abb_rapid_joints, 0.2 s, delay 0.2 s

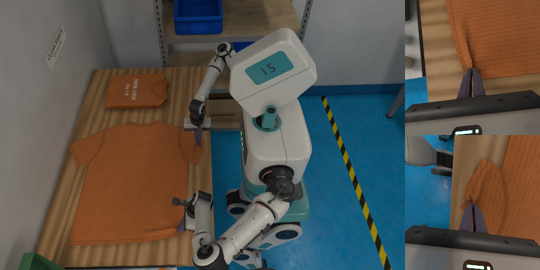R joints 95 67 -121 128 -106 68 -27, 324 -282 774, 0 0 -100, 100 1 0, 5. L joints 93 46 -124 131 -135 67 -81, 400 186 778, 38 0 -92, 1 -100 0, 5. Torso joints 326. Base. Camera 283 761 2071, 1 -64 -76, -100 1 -2
T_ROB_R: MoveAbsJ [94.5,67.5,-121.3,128.3,-106.0,67.8,-27.1], vmax, fine, tool0;
T_ROB_R: g_MoveTo 4.8;
T_ROB_L: MoveAbsJ [92.7,46.0,-123.9,130.6,-135.1,66.7,-80.9], vmax, fine, tool0;
T_ROB_L: g_MoveTo 4.6;
Set_torso [325.8];
Set_base [0.0,0.0,0.0];

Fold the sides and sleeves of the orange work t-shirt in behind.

T_ROB_R: MoveAbsJ [94.3,67.2,-121.2,127.8,-106.0,67.6,-27.2], vmax, fine, tool0;
T_ROB_R: g_MoveTo 6.5;
T_ROB_L: MoveAbsJ [92.3,45.6,-123.9,130.1,-135.1,66.3,-80.8], vmax, fine, tool0;
T_ROB_L: g_MoveTo 6.3;
